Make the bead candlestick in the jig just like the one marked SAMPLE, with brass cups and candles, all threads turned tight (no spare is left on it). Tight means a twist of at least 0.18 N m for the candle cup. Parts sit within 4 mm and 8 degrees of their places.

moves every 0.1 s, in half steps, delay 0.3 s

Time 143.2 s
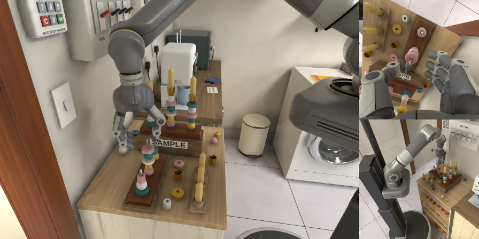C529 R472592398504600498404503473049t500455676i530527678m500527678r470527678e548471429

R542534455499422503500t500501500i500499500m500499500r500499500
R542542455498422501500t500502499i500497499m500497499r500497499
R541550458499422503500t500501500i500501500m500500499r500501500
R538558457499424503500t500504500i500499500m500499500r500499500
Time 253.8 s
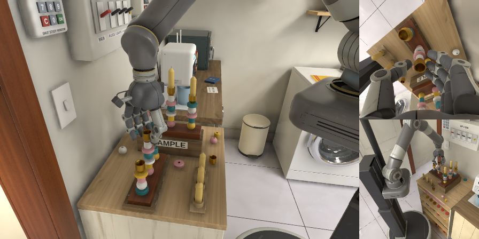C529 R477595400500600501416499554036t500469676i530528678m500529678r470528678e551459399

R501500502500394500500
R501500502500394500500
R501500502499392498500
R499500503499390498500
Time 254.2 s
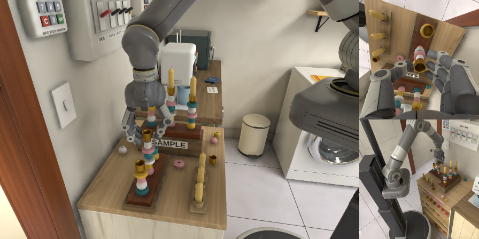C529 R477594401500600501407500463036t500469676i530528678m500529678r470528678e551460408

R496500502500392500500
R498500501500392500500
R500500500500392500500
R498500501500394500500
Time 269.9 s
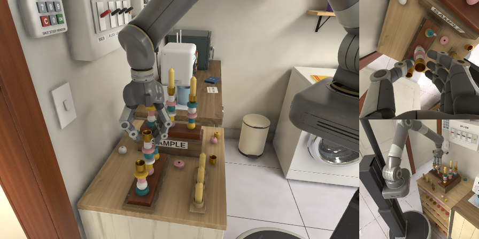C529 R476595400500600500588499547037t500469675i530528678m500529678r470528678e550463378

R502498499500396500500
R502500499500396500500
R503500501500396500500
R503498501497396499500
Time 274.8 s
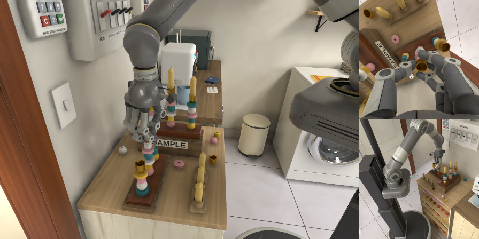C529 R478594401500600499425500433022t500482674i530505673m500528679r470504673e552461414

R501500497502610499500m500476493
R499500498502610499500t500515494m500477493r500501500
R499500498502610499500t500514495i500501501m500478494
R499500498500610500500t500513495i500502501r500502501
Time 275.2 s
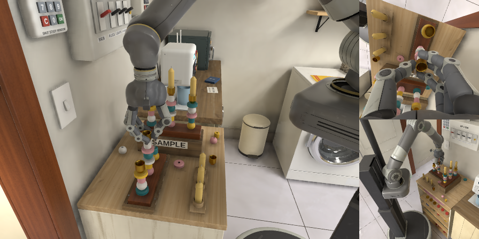C529 R478594400500600500401500513022t500482675i530505674m500527679r470504674e552459405

R497500499500610500500t500513495m500479494
R497500499500610500500t500512495m500481494r500502501
R497500499500610500500t500511496i500502501m500483495r500502501
R496500502500610500500t500510496i500502501r500502501e494508451
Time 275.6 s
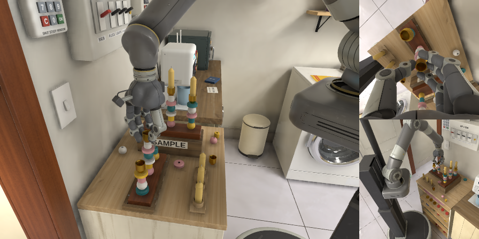C529 R478594399500600500445500583023t500481675i530507675m500526679r470506674e551459396

R496500502499610498500i500502501m500482495r500502501
R496500502500608500500m500483495
R496500502502594499500t500510496i500501500
R499500503502574499500i500501500r500501500
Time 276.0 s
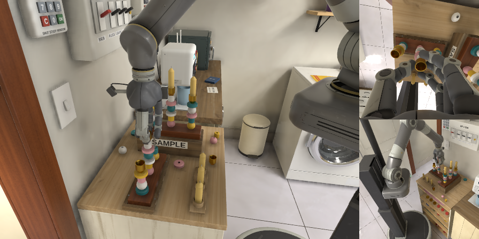C529 R477594399500600500527500596023t500480676i530508675m500526679r470507675e550460386

R497500504500542500500
hold
hold
hold
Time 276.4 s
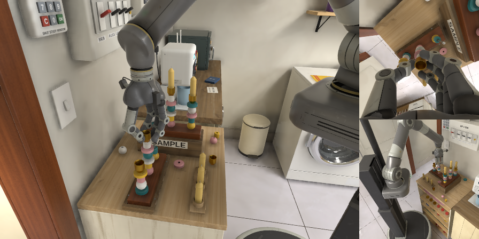C529 R476594399500600500573500568022t500480676i530509676m500525679r470508676e550462380

Rt500506498m500492498
Rt500501500m500500501
Rt500498500i500502500m500502500r500502500
Rt500497500i500503500m500503500r500503500
Rt500497499i500505500m500504499r500505500
Rt500493500i500513501m500506499r500513501
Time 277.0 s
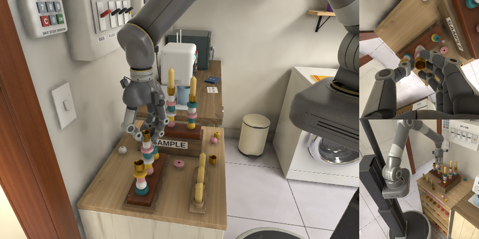C529 R476594399500600500574500567024t500478676i530509676m500526680r470509676e550462380

Rt500490500i500516502m500508499r500517502
Rt500492500i500515502m500503499r500515502
Rm500499499r500510501
Ri500505501r500505501
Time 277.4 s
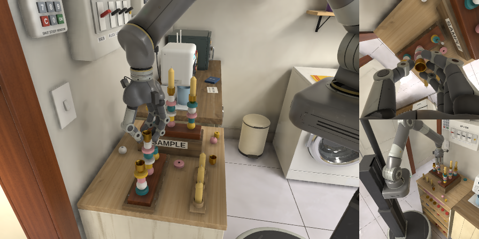C529 R476594400500600500574500567034t500474676i530518676m500531679r470517676e549462380

R503494501
R506482503
R506468503m500499500r500501500
R504460503
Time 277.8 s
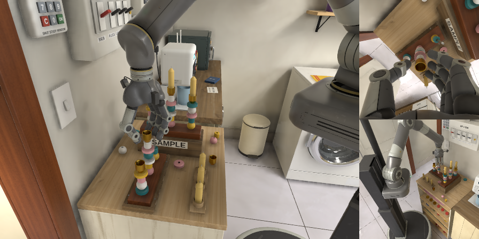C529 R476594400500600500574500568041t500468676i530529678m500532678r470529678e550462380

R500468500
R497482499
R500494500
R501498502
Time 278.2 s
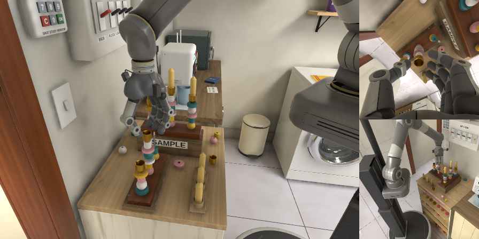C529 R477586400500600500574500568040t500467676i530530678m500531678r470530678e553458380

hold
hold
hold
Rt500477501i500491501m500493502r500491501
Rt500476501i500485495m500487497r500485495
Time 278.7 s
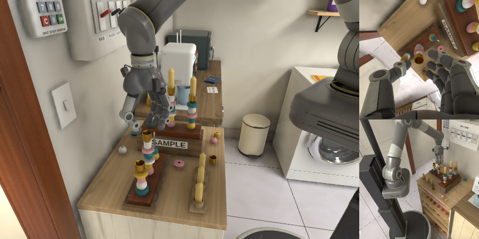C529 R477586400500600500574500568040t500467676i530530678m500531678r470530678e554458380

Rt500476501i500485496m500486497r500485496
Rt500477499i500485495m500485495r500485495
Rt500482499i500487495m500488497r500487495
Rt500486499i500487495m500489497r500487495
Ri500488495m500489497r500488495
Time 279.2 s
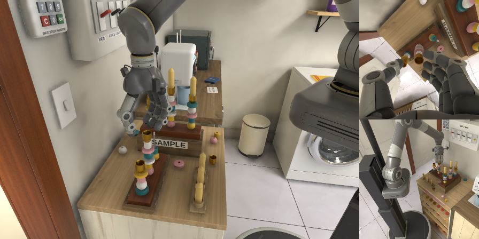C529 R477586400500600500574500568051t500443677i530515674m500517675r470515674e554458380

Ri500490496m500490497r500489496
hold
hold
hold
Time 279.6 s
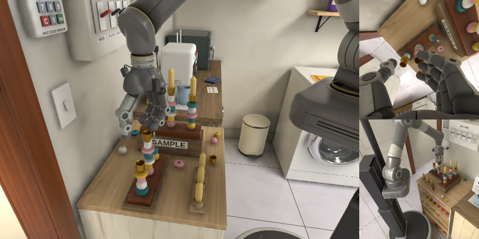C529 R477586400500600500574500568051t500430676i530500669m500504672r470500669e554458380

R502496499500498500500
R504490500500490500500
R515486503500468500500
R528486505500446500500
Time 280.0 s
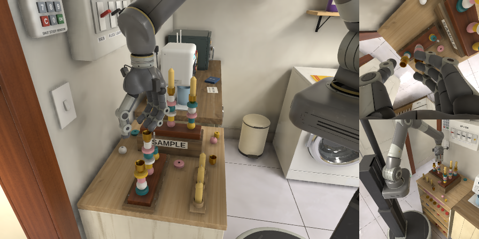C529 R477585400500600500573500568048t500429676i530497667m500500671r470496667e554458380

R535490506501430502500
R537498505500420500500
R537504505500416500500
R535508506500416500500
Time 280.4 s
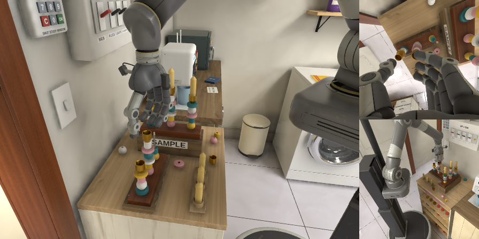C529 R482583401500600500542500591048t500429676i530497667m500500671r470496667e559453384

R534512504500416500500
R533516503499416498500
R530520505499416498500
R528522505499416498500
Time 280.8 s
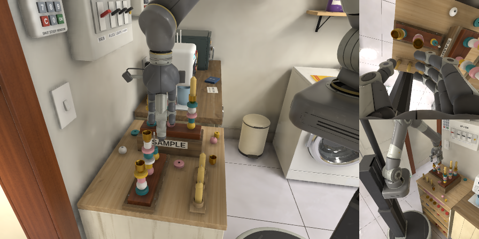C529 R490585402499600500478499598048t500429676i530497667m500500671r470496667e563449391

R528526505499416498500
R525530505499416498500
R521532505499416498500
R519534506499416498500
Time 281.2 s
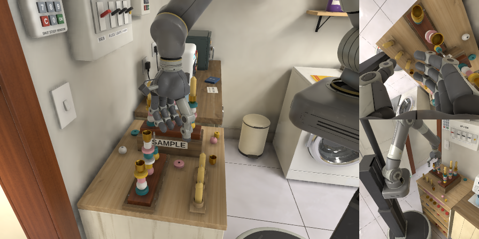C529 R497590403500600500423500563048t500429676i530497667m500500671r470496667e564448398

R518536504499416498500
R515538503499416498500
R510538502501416497500
R505540502501416497500
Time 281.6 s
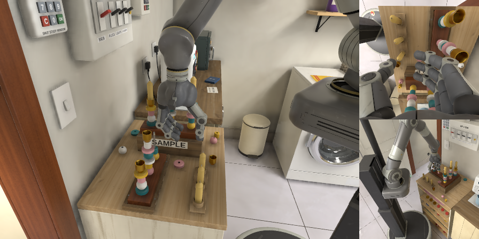C529 R501598404502600500400502494048t500429676i530497667m500500671r470496667e561451405

R504542503501416497500
R502544504503416496500
R500546504503418496500
R499548507504418498500
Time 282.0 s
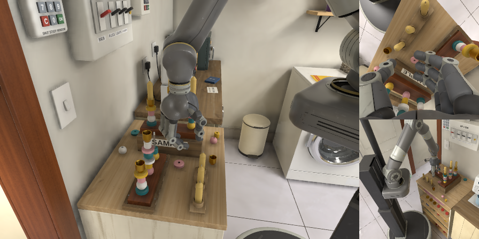C529 R503607405503600502420504440048t500429676i530497667m500500671r470496667e556456411

R502552512506416499500
R505558518508420498500
R506562520509428500500
R506560520507440501500
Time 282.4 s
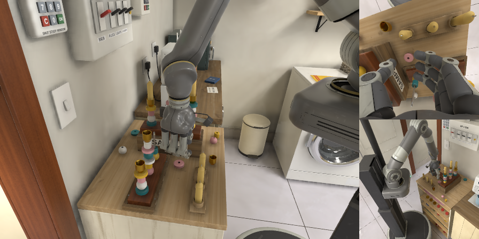C529 R503619407502600508481509402048t500429676i530497667m500500671r470496667e549463414

R505542513505462502500
R503524505501484502500
R501512502501496502500
hold
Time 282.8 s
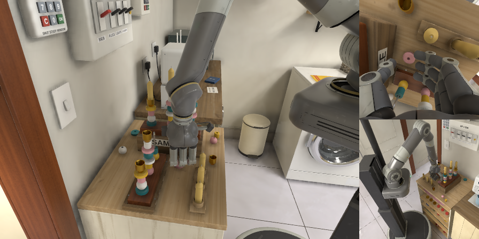C529 R504630411498599513518513402048t500429676i530497667m500500671r470496667e543471412

hold
hold
hold
hold
